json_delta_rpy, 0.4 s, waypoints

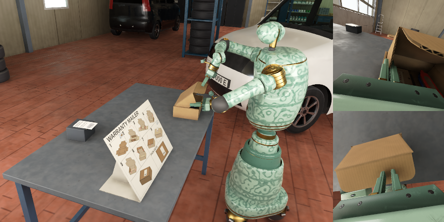R 463 -71 1003, 40 -1 -92, -1 -100 0, 16. L 512 84 905, 99 2 -15, 2 -100 2, 2. Base. Camera 330 1618 1571, 20 -88 -43, -97 -24 4

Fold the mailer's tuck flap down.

{"right": {"position": {"x": 13.4, "y": -1.2, "z": -42.1}, "rotation": {"roll": 0.2, "pitch": -11.1, "yaw": 0.2}, "grip": 0.15}, "left": {"position": {"x": 1.0, "y": -0.2, "z": 2.6}, "rotation": {"roll": 0.1, "pitch": 0.6, "yaw": 0.1}, "grip": 0.00}, "base": {"forward": -0.4, "left": 0.1, "turn_left": 0.0}}
